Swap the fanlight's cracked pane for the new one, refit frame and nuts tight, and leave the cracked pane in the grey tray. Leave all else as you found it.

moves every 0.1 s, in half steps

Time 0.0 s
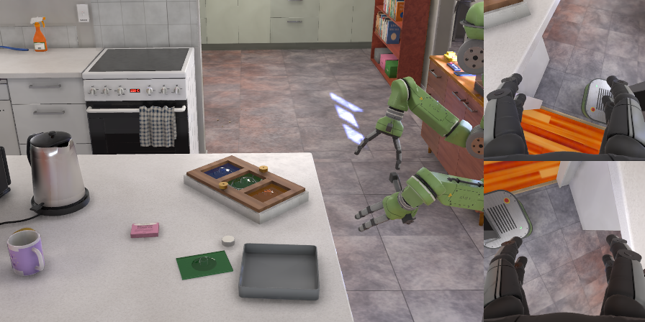C524 R616712721469594483409475532126t518426647i518574647m482574647r482426647e697688700 L599712615479574564596502528126t518574647i518426647m482426647r482574647e681683605

R502500501 L502498501t500499500i500501500m500501500r500499500
R497496495t500506500i500494500m500494500r500506500 L497496501496508507500t500494500i500506500m500506500r500494500
R492492487t500512500i500489500m500489500r500511500 L493492502490520518500t500488500i500512500m500512500r500488500
R484488478502498501500i500489500m500489500r500511500 L484486503480538534500t500489500i500512500m500512500r500488500
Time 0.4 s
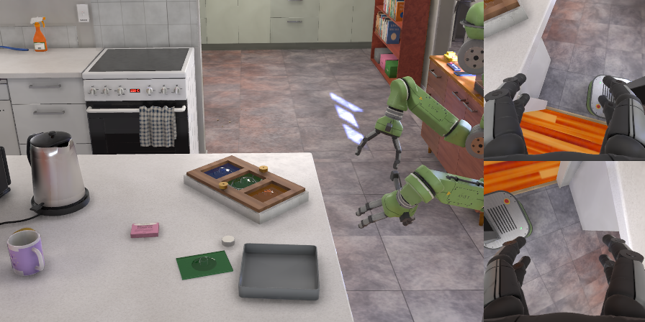C524 R615711720469594483408475532115t518435647i518565647m482565647r482434647e696688701 L598711615479575563598511519114t518565647i518435647m482435647r482565647e680683605

R481486475t500509499i500489499m500489499r500511499 L475480506471556549500t500491500i500511500m500511500r500489500
R478482465502496501500t500506500i500489500m500489500r500511500 L470476509464570558500t500494500i500511500m500511500r500489500
R477478456502496501500t500505500i500489500m500489500r500511500 L468474508461576559500t500495500i500511500m500511500r500489500
R475476447502494501500t500506500i500488500m500488500r500512500 L468474508461580559500t500495500i500511500m500511500r500489500
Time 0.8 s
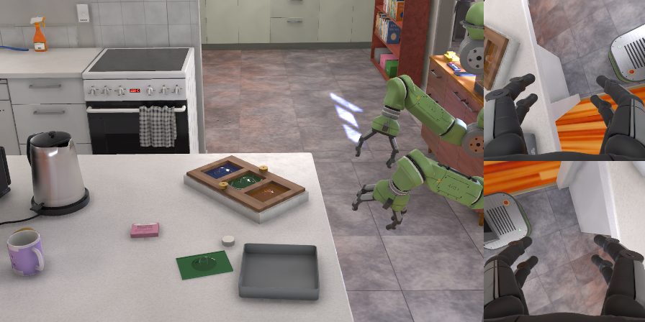C524 R610707712469594484408475529094t518443647i518553647m482553647r482447647e694688704 L591706617477581553581546464093t518557647i518448647m482448647r482552647e675685604

R474478445t500507500i500489500m500489500r500511500 L468476508460580556500t500493500i500511500m500511500r500489500
R475480443502496501500t500508500i500489500m500489500r500511500 L470478509459582552500t500492500i500511500m500511500r500489500
R475482443502496501500t500508500i500488500m500488500r500512500 L470482509458582549500t500492500i500511500m500511500r500489500
R475484443502494501500t500508500i500488500m500488500r500512500e482498504 L468484508457584547500t500491500i500512500m500512500r500488500e457512502
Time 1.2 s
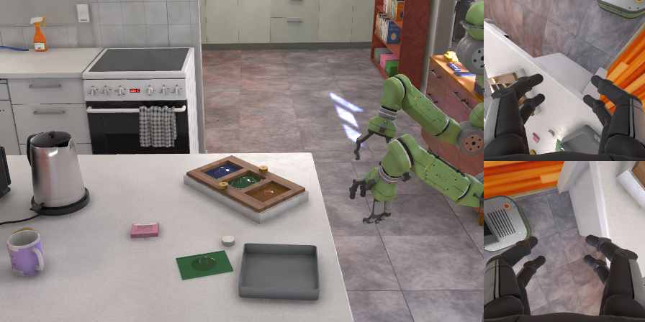C524 R604704700470594485407474526071t518452647i518539647m482539647r482461647e688688706 L584702618474587543526549417071t518548647i518460647m482460647r482540647e667686604

R475484443502494501500t500509500i500488500m500488500r500512500e468494502 L468486508458584545500t500491500i500512500m500512500r500488500e472508501
R477486444500494500500t500509500i500495500m500495500r500505500 L468488508456586542500t500491500i500506500m500506500r500494500
R475484443500496500500t500510500i500495500m500495500r500505500 L470492509456588538500t500490500i500506500m500506500r500494500
R475490443502496501500t500512500i500496500m500496500r500504500 L470492509454588535500t500488500
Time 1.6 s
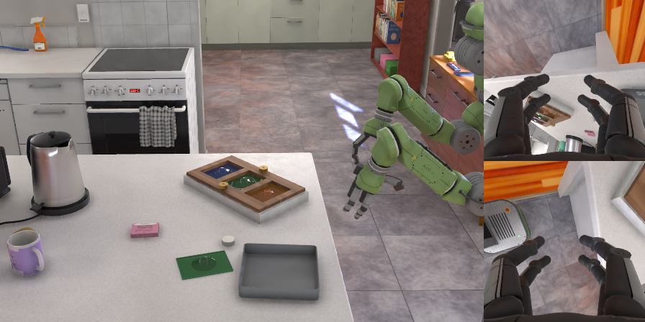C524 R599701688471595486406474522051t518464647i518531647m482531647r482469647e681686706 L577701619472591532460519411050t518536647i518469647m482469647r482531647e660687605

R475490443502494501500t500505499i500491498m500491498r500509498 L470492509455588533500t500495499i500509498m500509498r500491498
R475492443502494501500t500519495i500469489m500469489r500531489 L470492509454590531500t500480494i500531489m500531489r500469489
R475490443502494501500t500503500i500499500m500499500r500501500 L470494509453592528500t500497500i500501500m500501500r500499500
R475492443t500514497i500486496m500486496r500514496 L470494509451590526500t500486497i500513496m500513496r500487496
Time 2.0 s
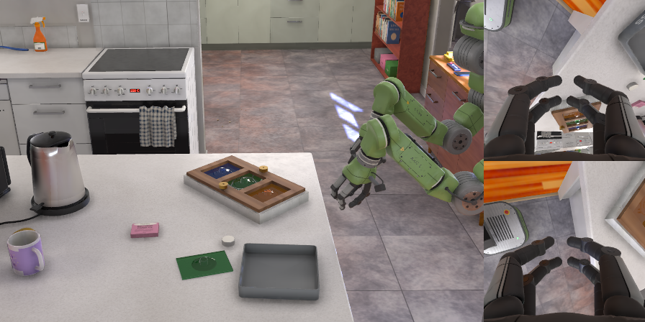C524 R593700676471595486405474518022t518476645i518515643m482515643r482485643e672685703 L570700621469593520413481454021t518523645i518485643m482485643r482515643e652687608

R475492443501496503500t500494503i500516505m500516505r500484505 L468492508453590522500t500507503i500484505m500484505r500516505
R479494451501494503500 L470492509452590518500
R484494459 L470492509451592515500t500508502i500487503m500487503r500513503
R487494468500496500500t500497500 L477494507458578513500
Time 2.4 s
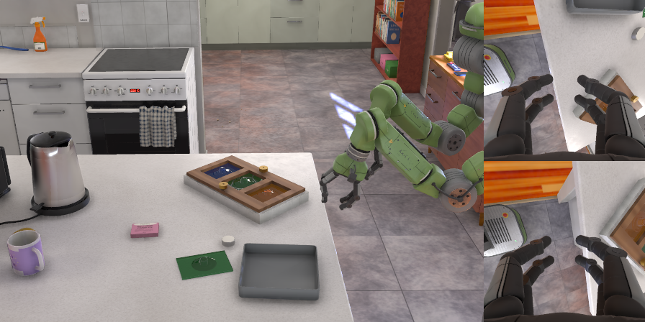C524 R589699667471595487405473515037t518473647i518526646m482526646r482474646e665684699 L564699622467594510407466515037t518527647i518474646m482474646r482526646e646687611

R490494473 L484494505470558509500
R496496482 L491496503482534504500
R501498492 L497496501
hold
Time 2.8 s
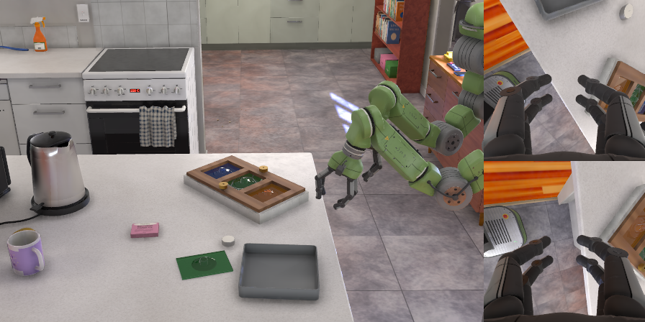C524 R587698663471595487405473514039t518472646i518528647m482528647r482472647e663684697 L561698623466594505417467545040t518528647i518472647m482472647r482528647e643686613

L504498501500500500500
hold
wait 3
L504498499
hold
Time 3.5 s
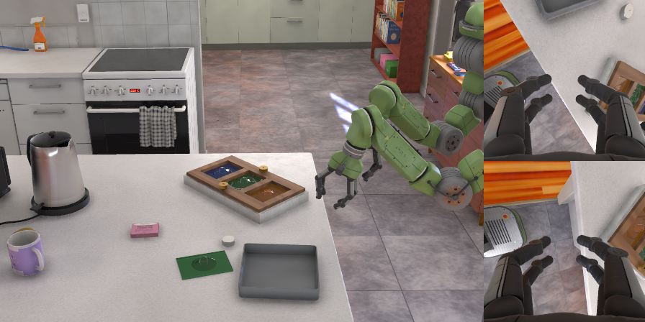C524 R587698663471595486405473514039t518472646i518528647m482528647r482472647e663684697 L561698623466594505417468545040t518528647i518472647m482472647r482528647e643686613

R504498501
hold
hold
hold
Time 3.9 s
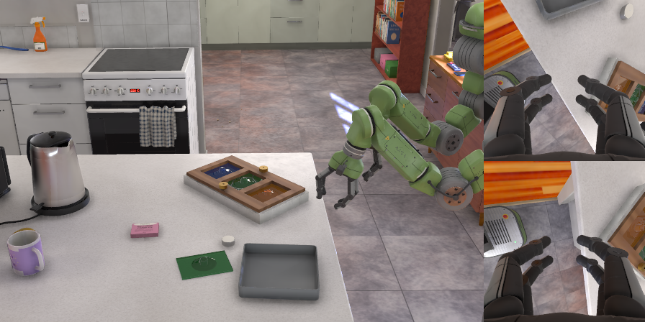C524 R587698663471595486405473514039t518472646i518528647m482528647r482472647e663684697 L561698623466594505417468545040t518528647i518472647m482472647r482528647e643686613

B505499498
B513497494
B523495490
B532493486
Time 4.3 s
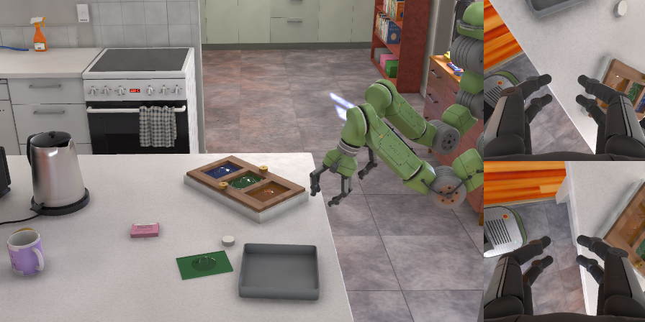C524 R582698666470595487405473516039t518472646i518528647m482528647r482472647e659684699 L556697626465594506418467546040t518528647i518472647m482472647r482528647e638686615

B540492483
B546490481
B550489479
B553488477
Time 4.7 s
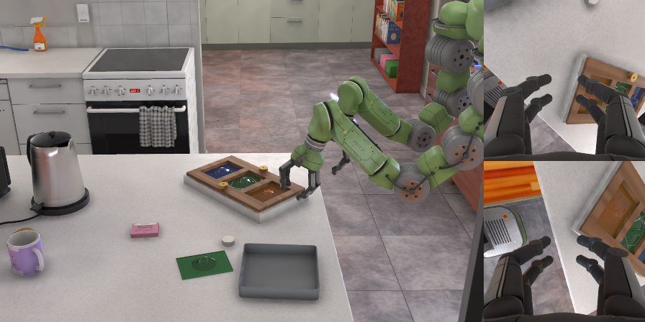C524 R562698677470595489406473521039t518472646i518528647m482528647r482472647e643684705 L533698639467594507420468551040t518528647i518472647m482472647r482528647e618686622

B555488475
B556488475
B555488476
B553488478
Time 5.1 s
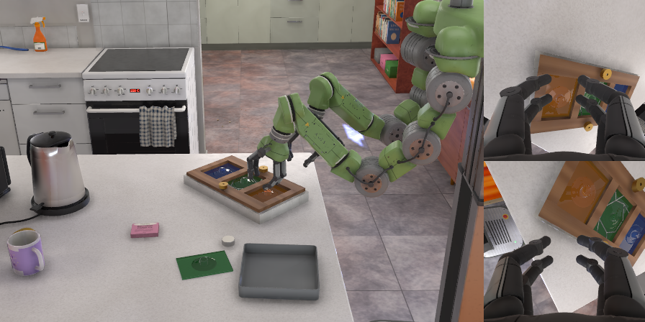C524 R541698692470595491408473528039t518472646i518528647m482528647r482472647e623684714 L510698656467594510424468557040t518528647i518472647m482472647r482528647e592686633

B548489480
B542491482
B535493484
B527495488
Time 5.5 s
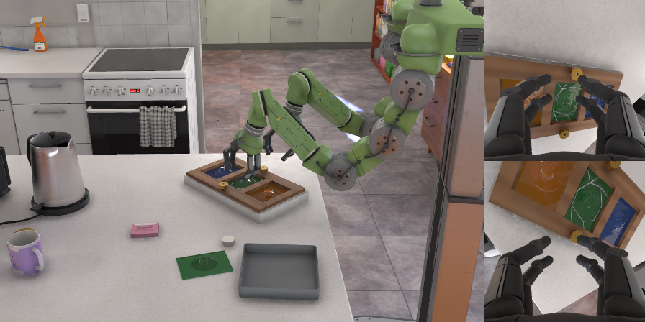C524 R526699704469595492409473532039t518472646i518528647m482528647r482472647e609684722 L493699669468594511427468560040t518528647i518472647m482472647r482528647e573686642

B518496492
B509498496
hold
hold
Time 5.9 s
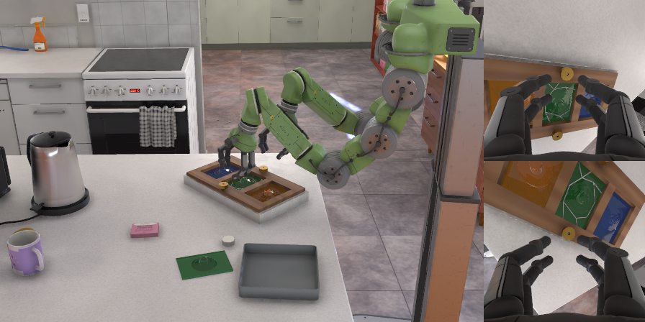C524 R524698706469595493410473533039t518472646i518528647m482528647r482472647e605684724 L490698672468594512428468561040t518528647i518472647m482472647r482528647e568687645

R503498499
hold
hold
hold
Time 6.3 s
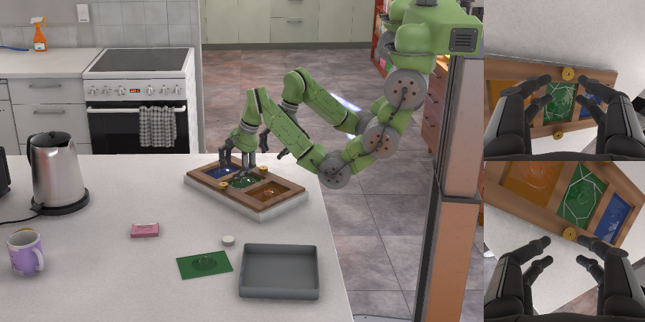C524 R524698706469595493410473533039t518472646i518528647m482528647r482472647e605684724 L490698672468594512428467561040t518528647i518472647m482472647r482528647e568686645

hold
hold
hold
R500502500499504496500t500501500i500498500m500498500r500502500 L502502501497506497500t500498500i500502500m500502500r500498500
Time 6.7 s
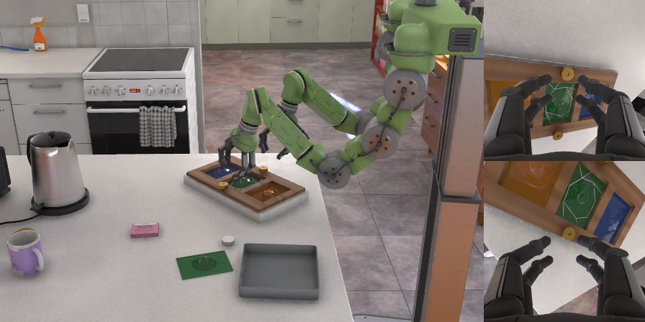C524 R524698706469595493410473533039t518472646i518528647m482528647r482472647e605684724 L490698672468594512428468561040t518528647i518472647m482472647r482528647e568686645

R494510500500508487500t500505499i500492498m500492498r500508498 L496508505492514491500t500494499i500509498m500509498r500491498
R486518504503512480500t500501500i500499500m500499500r500501500 L491518509487522483500t500499500i500501500m500501500r500499500
R480524504503516473500i500501500m500501500r500499500 L488524511482530477500
R480528504503520472500i500504501m500504501r500496501 L489526513484534473500
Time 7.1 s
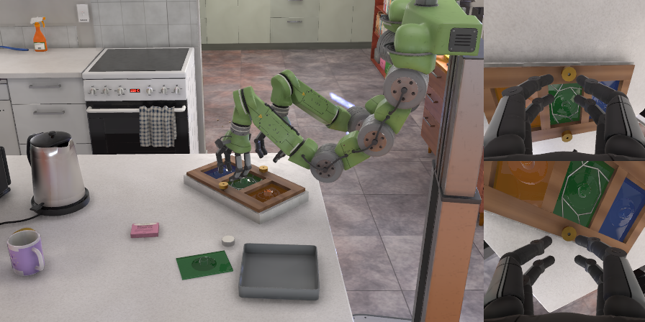C524 R521703707484599496410487542036t518474646i518525646m482525646r482475646e598679723 L488703673482598506437484576035t518526646i518475646m482475646r482525646e563682648

R482526503504520474500 L492524512485534474500
R489526501505516479500 L495524509489530477500
R494524500503512484500e472480495 L497524508493524483500
R497524501501508490500 L500524506495516490500e485484506
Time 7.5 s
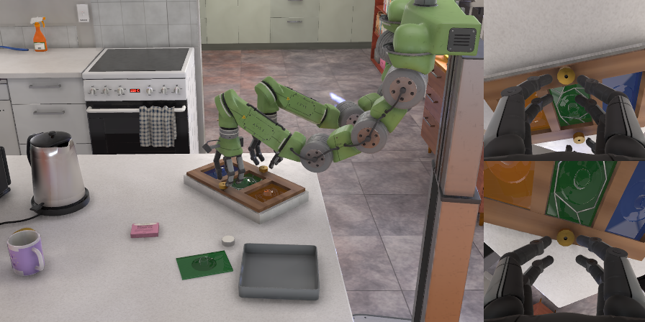C524 R518709707499600500414499551037t518473646i518527647m482527647r482473647e590674721 L487708675499600501452498588037t518527647i518474646m482474646r482526646e556675651

R499522502 L501524503497508495500
R502518501 L502518501
R502514501500500500500 L503514499500500500500
R502504501
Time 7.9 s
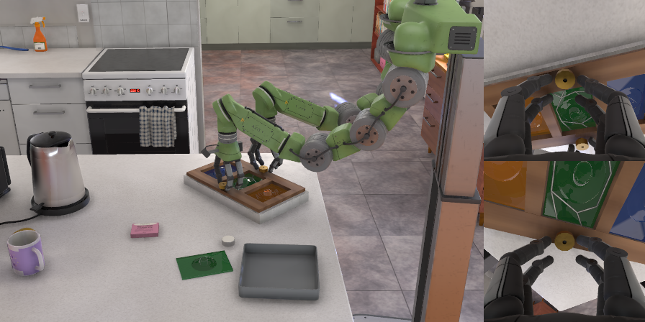C524 R518712708500600500415500552037t518473646i518527647m482527647r482473647e590675721 L487712676500600500454500589037t518527647i518474646m482474646r482526646e555675651

hold
hold
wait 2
R502500501500494500500t500502500i500497500m500497500r500503500 L502498501500494500500t500497500i500503500m500503500r500497500
R500500500500488500500t500504500i500495500m500495500r500505500 L501498503500488500500t500495500i500505500m500505500r500495500
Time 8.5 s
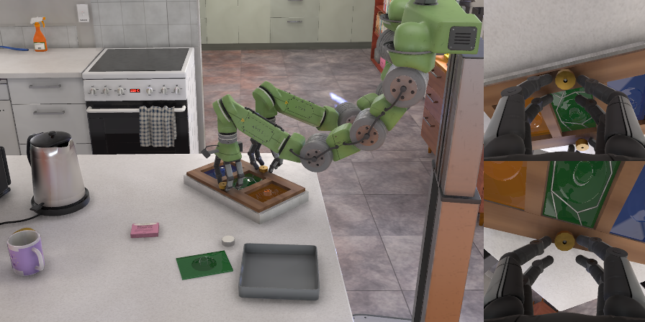C524 R518712708500600500414500551037t518473646i518527647m482527647r482473647e590675721 L487712676500600500452500588036t518526647i518474647m482474647r482526646e555675651

R499500502500484500500t500504500i500495500m500495500r500505500 L499498502500484500500t500495500
R499498502500480500500t500504500i500495500m500495500r500505500 L499498502500480500500t500495500i500505500m500505500r500495500
R497498503500466500500t500504500i500495500m500495500r500505500 L499498504500466500500t500496500i500505500m500505500r500495500
R493498502500446500500t500504500i500499500 L498498506500446500500t500492497i500511496m500511496r500489496
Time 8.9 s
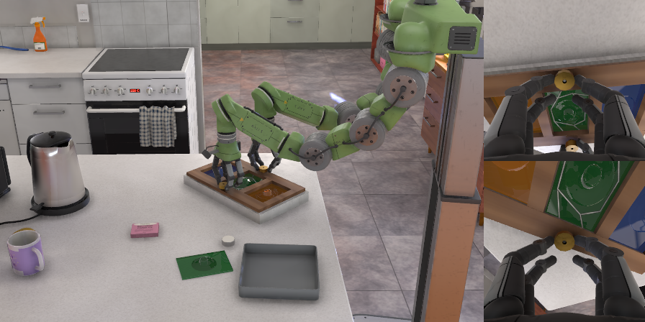C524 R517712708500600500407500536027t518478646i518522647m482521647r482479647e589674721 L486712676500600500439500579027t518522647i518478647m482480647r482520646e555674651

R489498501500420500500t500503499i500493498m500494498r500506498 L494498506500420500500t500484493i500523490m500521491r500479491
R487498500500398500500t500511496i500481493m500483493r500517493 L491498508500398500500t500477489i500532484m500528485r500472485
R486498497500386500500t500519492i500469486m500473487r500527487 L487496506500386500500t500478490m500521489r500479489
R485498495500382500500t500522491i500467484m500475487r500525487 L486496504500382500500t500476490i500532485m500516492r500484492
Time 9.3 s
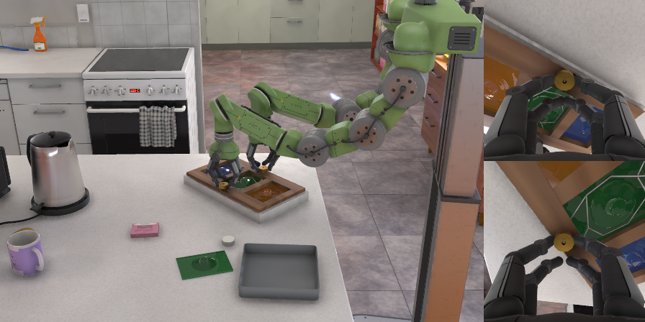C524 R514712708501600500404501471024t519480646i518520646m482506641r482494641e587671721 L483713678501600500403500524023t518520646i518480646m482495640r482505640e553671652

R488498492499382502500t500524490i500466484m500482491r500518491 L485496499499382502500t500477490m500515493r500485493
R491498489499382502500i500468485 L487496496499382502500
R494498485500384500500t500522491i500469486m500485493r500515493 L488496492500382500500
R495498484500382500500t500519492i500471487m500487494r500513494 L489496488500382500500
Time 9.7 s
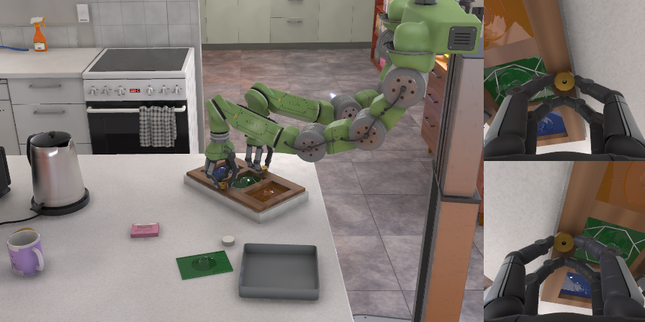C524 R512712706500600500458500409023t519480646i518520647m482505642r482495642e586667720 L480712677500600500417500444023t518520646i518480646m482495641r482505641e551667652

R499498483500382500500t500517494i500475490m500491496r500509496 L492496487500384500500
R504498482500382500500t500514495i500479492m500494497r500506497 L494496485500382500500
R506498483500384500500t500512496i500481493m500496498r500504498e497492497 L497496482500382500500e496490494
R510498484500384500500t500511496i500484494m500498499r500502499 L502496482500384500500
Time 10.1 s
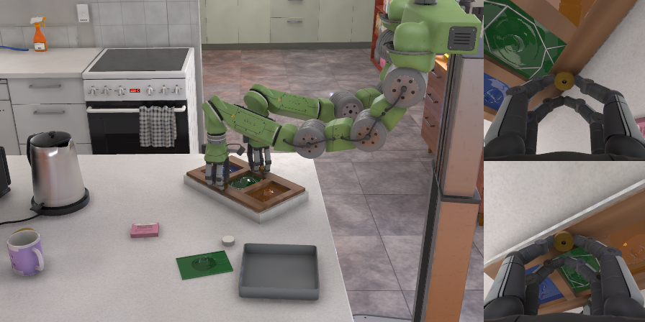C524 R511712702500600501539500408024t519480646i518520647m482506642r482494642e586664719 L478712674500600500486500401023t518519646i518480646m482495641r482505641e551664651

R513498485500382500500t499510497i500486495m500499500r500501500 L506496483500384500500
R516498489500382500500t499509497m500500501r500500501 L508496484500382500500t500478491i500531485
R518498491498382499500 L511496485500382500500
R519498494498384499500i500487496 L515496486500382500500
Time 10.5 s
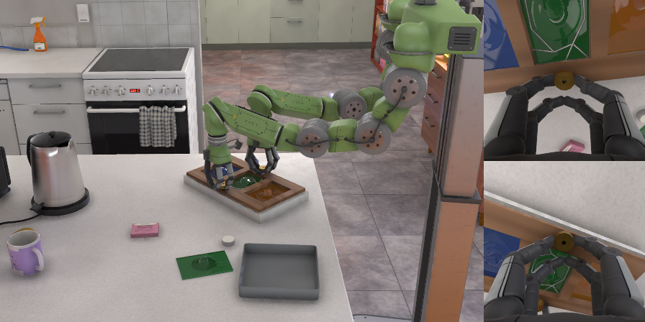C524 R514712700500600500594500467024t518480646i518520647m482507643r482493643e588661719 L479712671500600500564500423023t518519646i518480646m482495641r482505641e553662649

R520498498500384500500t500508498i500488497m500501500r500499500 L516496489500382500500t500479491i500530486m500513493r500487493
R520498503500382500500t500506498i500490497m500503500r500497500e508494501 L520496492500384500500t500480492i500529487m500512494r500488494e512492496
R520498504500382500500t500505499i500491498m500504501r500496501 L520496496500384500500t500481492i500527488m500511495r500489495
R518500508500382500500t500504499i500493498m500505502r500495502e513502506 L519496500501382498500t500482493i500527489m500510496r500490496e506494500
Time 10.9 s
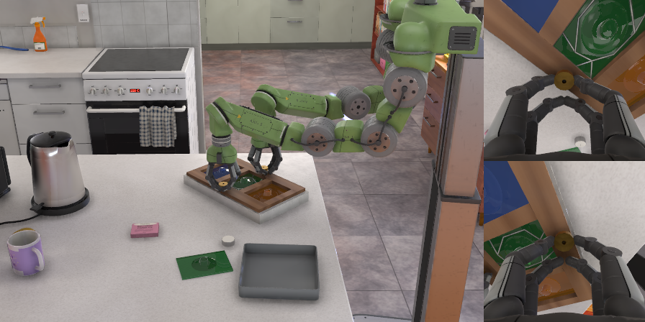C524 R518712700500600500588500548025t518480647i518521647m482509644r482491644e592660719 L482712669500600500600500495023t518519646i518480646m482495641r482505641e556661647

R515500511500382500500t500506498i500491497m500502501r500498501 L520496503501382498500t500483493i500525489m500509496r500491496
R512500515500382500500t500507497i500488496m500498499r500502499e506510506 L519496506500382500500t500484494i500524490m500508496r500492496
R509498516500384500500t500507498m500498499r500502499e504510506 L518496510500382500500t500485494i500522491m500506497r500494497e506494502
R507498517500382500500t500507498i500487496m500497499r500503499e500510506 L515496513500382500500t500486495i500520492m500505498r500495498
